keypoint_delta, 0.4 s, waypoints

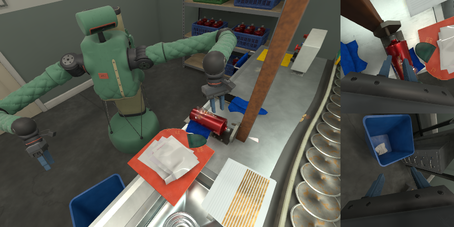R -628 702 386, 31 84 -45, 47 -54 -70, 70. L 182 518 534, 16 96 -22, -95 9 -29, 30. Camera 1441, -4 71 70, 100 6 0

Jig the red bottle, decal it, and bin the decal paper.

R500500500500500500500500500 L448501533533491476512498514
